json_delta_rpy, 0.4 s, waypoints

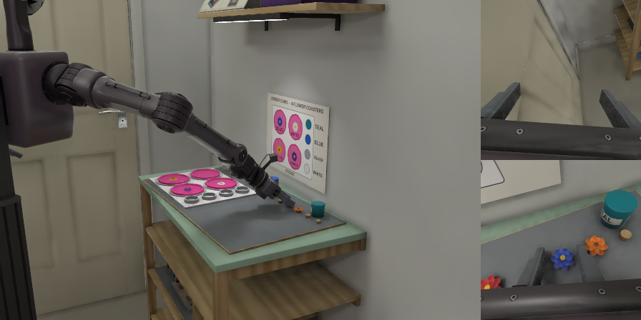R 540 -664 835, 55 -55 -63, -71 -70 -1, 42. L 304 496 918, 78 -23 -58, -53 -73 -42, 110. Base. Camera -789 -1325 1389, 81 52 -27, 54 -84 0

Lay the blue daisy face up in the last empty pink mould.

{"right": {"position": {"x": -0.3, "y": 0.0, "z": 0.2}, "grip": 0.34}, "left": {"position": {"x": 0.2, "y": 0.0, "z": -0.1}}, "base": {"forward": 0.0, "left": 0.1, "turn_left": 0.0}}
